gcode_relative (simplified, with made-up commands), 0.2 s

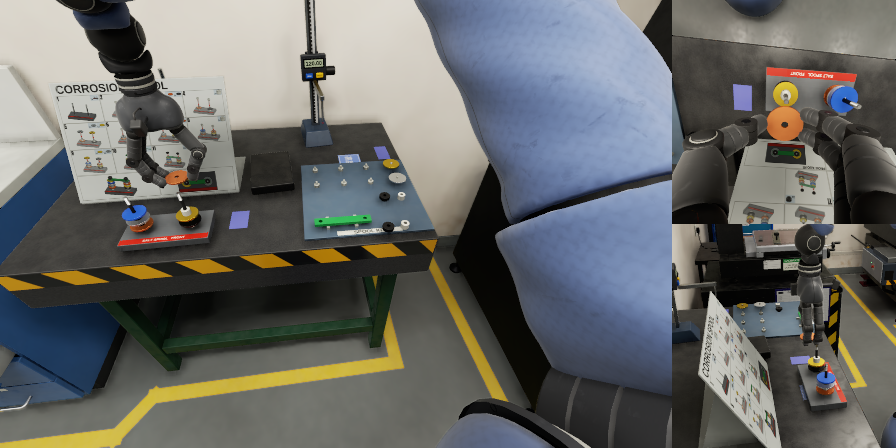R 777 81 152, 0 1 -100, 24 97 1, 40, tips 0 -33 176, 15 30 178, -15 30 178. Base. Camera 133 -34 530, 67 -27 -69, -38 -93 0

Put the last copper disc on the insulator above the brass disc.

G91 G1 X-4.6 Y1.8 Z-1.3 A0.0 B0.0 C0.0 S25.8
